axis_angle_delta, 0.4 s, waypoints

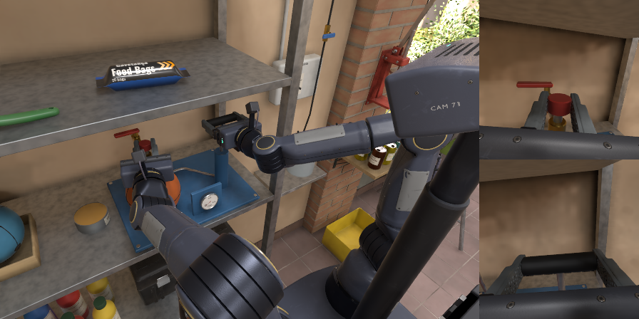R 521 30 1235, 100 0 -9, 0 -100 0, 90. L 522 249 1223, 96 -27 8, -27 -96 0, 28. Camera -113 394 1650, 66 -45 -60, -54 -84 4

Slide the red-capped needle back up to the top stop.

right position: 0.1 0.0 0.2; rotation: -0.07 -0.99 -0.09 0.4; gripper: 11.0
left position: 0.0 0.0 2.8; rotation: -0.08 -0.86 0.50 0.3; gripper: 0.0
